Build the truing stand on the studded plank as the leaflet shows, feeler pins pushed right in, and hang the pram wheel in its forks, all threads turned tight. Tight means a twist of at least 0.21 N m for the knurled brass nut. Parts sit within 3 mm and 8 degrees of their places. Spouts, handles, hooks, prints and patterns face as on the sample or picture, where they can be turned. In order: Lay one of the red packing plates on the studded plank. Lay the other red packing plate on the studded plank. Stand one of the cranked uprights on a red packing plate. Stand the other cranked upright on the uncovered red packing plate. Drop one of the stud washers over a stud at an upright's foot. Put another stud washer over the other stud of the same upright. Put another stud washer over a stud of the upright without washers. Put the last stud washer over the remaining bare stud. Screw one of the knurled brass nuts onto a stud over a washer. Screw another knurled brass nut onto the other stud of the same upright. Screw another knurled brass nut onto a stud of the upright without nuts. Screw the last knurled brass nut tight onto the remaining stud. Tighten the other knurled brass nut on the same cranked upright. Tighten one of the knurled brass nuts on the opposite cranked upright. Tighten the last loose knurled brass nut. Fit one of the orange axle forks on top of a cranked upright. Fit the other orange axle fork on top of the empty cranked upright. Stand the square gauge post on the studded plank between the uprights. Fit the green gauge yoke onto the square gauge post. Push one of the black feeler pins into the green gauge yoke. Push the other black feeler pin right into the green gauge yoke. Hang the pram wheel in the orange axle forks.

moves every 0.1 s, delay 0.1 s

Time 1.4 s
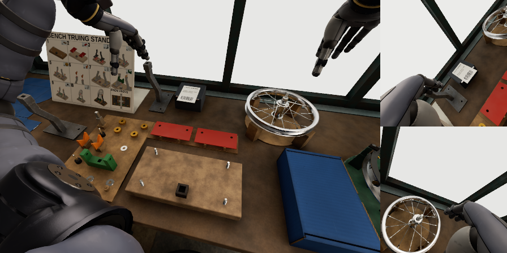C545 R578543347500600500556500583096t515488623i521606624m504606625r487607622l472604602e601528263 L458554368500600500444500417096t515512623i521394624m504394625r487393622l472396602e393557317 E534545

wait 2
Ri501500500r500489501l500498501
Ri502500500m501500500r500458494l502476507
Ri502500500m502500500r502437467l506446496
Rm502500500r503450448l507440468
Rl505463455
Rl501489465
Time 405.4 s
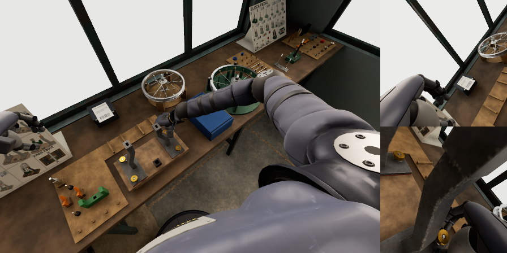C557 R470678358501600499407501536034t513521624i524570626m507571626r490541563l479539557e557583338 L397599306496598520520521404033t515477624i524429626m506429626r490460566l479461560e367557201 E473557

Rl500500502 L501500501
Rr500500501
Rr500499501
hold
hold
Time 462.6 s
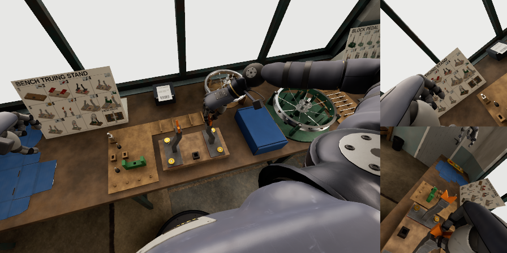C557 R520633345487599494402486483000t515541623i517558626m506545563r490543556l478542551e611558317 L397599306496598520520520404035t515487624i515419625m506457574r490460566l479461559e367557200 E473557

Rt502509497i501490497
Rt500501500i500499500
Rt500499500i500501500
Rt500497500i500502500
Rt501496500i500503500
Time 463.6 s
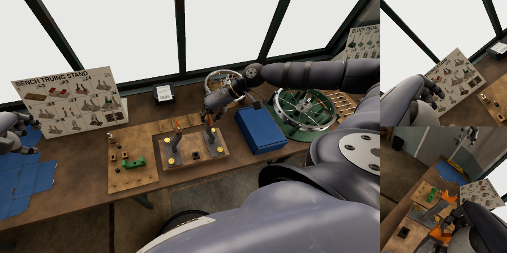C557 R520633345486599494403486483023t515521624i515574625m506544567r490541559l478540553e611558317 L397599306496598520520520404035t515487624i515419625m506457574r490460566l479461559e367557200 E473557

Ri500502500m500500506r500501503l500500502
Rr500500502
Rr500500502
Rl500500502
Rr500499501
hold
R500497500l501500501
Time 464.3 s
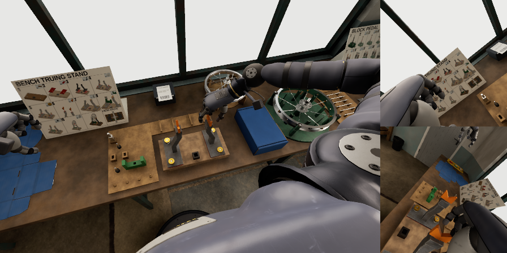C557 R520633345486599494403486483035t515512625i515581625m506543574r490541565l478539558e611558317 L397599306496598520520520404035t515487624i515419625m506457574r490460566l479461559e367557200 E473557

R500491499
R500483499
R500475500l500500501
R500476500
R500486500
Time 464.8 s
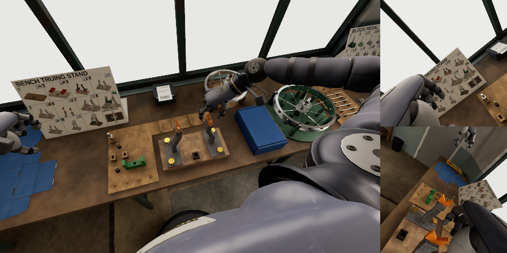C557 R520626345486599494403486483035t515512625i515581625m506543574r490540566l479539559e612556315 L397599306496598520520520404035t515487624i515419625m506457574r490460566l479461559e367557200 E473557

hold
hold
hold
R497490503500506501500 L502500513500503501500t500495500i500505500
R494480505501512501500 L504501527501507503500
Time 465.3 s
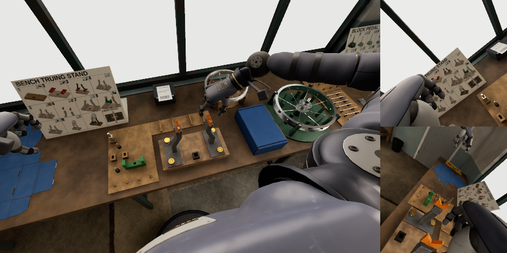C557 R520623345486599494402486483035t515512625i515581625m506543574r490540566l479539560e613555314 L397599306496598520520520404035t515487624i515419625m506457574r490460566l479461559e367557200 E473557

R490477509501519501500 L507503541501513505500t500495500i500505500
R488479511501524501500 L508505549501517507500t500496500i500505500
R487481512501527501500 L508509552502520509500t500497500i500505500
R487482511502527501500 L508512551502522509500t500497500
R486483511502527502500 L507517548502524510500t500499500e507503541
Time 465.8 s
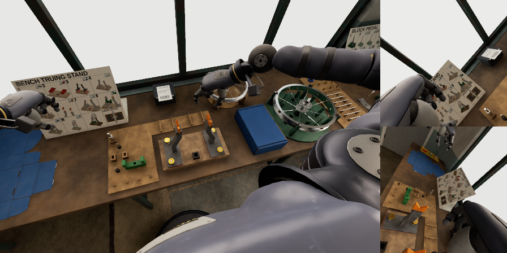C557 R515612350484599501403484518035t515512625i515581625m506543574r490540566l479539560e615553311 L400601327491597523493522403024t515481624i515427625m506457574r490460566l479461559e367562220 E473557

R486483511501527502500 L507523543503525510500t500493499i501507499m500500499r500500499l500500499
R485483512501528502500 L505531535503525510500t500499500i500502500m500499500r500499500l500500501
R484482513502527501500 L503538526503524510500t500493499i501507499m500500499r500500499l500500499
R484482514502523502500e482500520 L502544517503524510500t499501501i499497501m500500501r500500501l500500501
R486484513501518502500 L501547511503525510500
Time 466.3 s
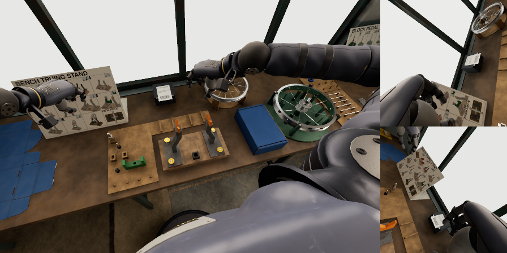C557 R508603357485598512423481561035t515512625i515581625m506543574r490540566l479539560e611553316 L403614348486594531448520417017t515476624i516432625m506456574r490460566l479461559e372565239 E473557

R491490508501511501500 L500549506503525511500t500503501
L500551502503525511500
L501553500502525510500
L500554499502523510500
L500554499502521509500
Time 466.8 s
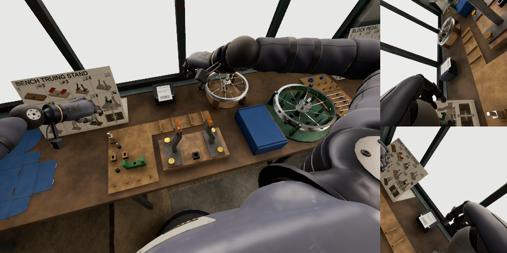C557 R504599360485598516435479573035t515512625i515581625m506543574r490540566l479539560e607553322 L404641352486590541415510449020t515477625i515429626m506456574r490460566l478461560e380580246 E473557

L499552499502518508500e525525517
L500545499502513506500e522519515
L499534499501507504500
L500519499500503502500
L500506500
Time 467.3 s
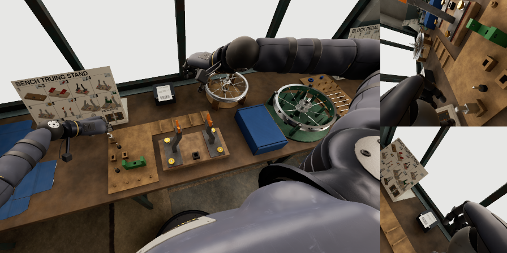C557 R504599360486598516435479573035t515512625i515581625m506543574r490540566l479539560e607553321 L404666352488587547403501474020t515477625i515429626m506456574r490460566l478461560e392592254 E473557

hold
hold
L499509500501500500500
L499519500
L500525500
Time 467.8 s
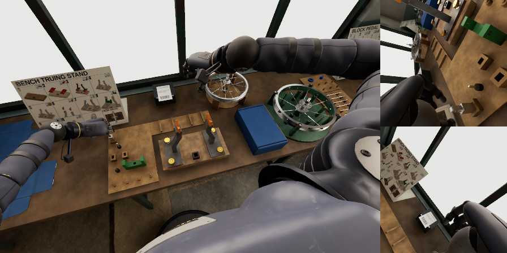C557 R504599360486598516435479573035t515512625i515581625m506543574r490540566l479539560e607553322 L403669352488587548403500475020t515477625i515429626m506456574r490460566l478461560e394594255 E473557

L500523501501500501500
L501517500
L501510499
L500505499
hold
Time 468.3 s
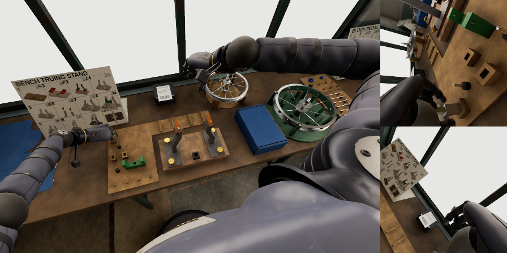C557 R504599360485598516435479573035t515512625i515581625m506543574r490540566l479539560e607553321 L403679352488586549403500475020t515477625i515429626m506456574r490460566l478461560e401599259 E473557

hold
hold
hold
Lt500493500i500507500
hold
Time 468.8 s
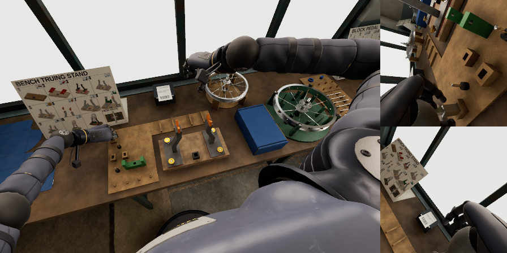C557 R504599360485598516435479573035t515512625i515581625m506543574r490540566l479539560e607553322 L403679352488586549403500475020t515477625i515429626m506456574r490460566l478461560e402599259 E473557

Lt500493500i501507500
Lt500495500i501507500
Lt500495500i501507500
Lt500495500i501507500
Lt500498499i500504499
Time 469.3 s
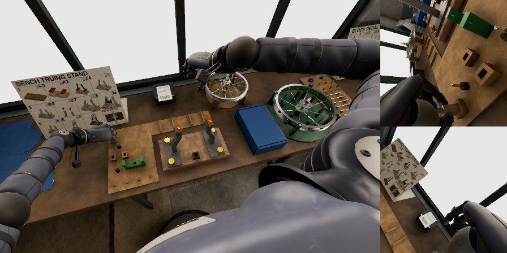C557 R504599360485598516435479573035t515512625i515581625m506543574r490540566l479539560e607553322 L403679352488586549403500475006t515468625i516439626m506456574r490460566l478461560e402599259 E473557

Lt501489496i502513495m500500499r500500498l500500499
Lt502478492i504523490m500500497r500500497l501500497
Lt503471487i505529486r500500497
Lt503471488m500500497r500500497l501499497
Lm500500497r500500497
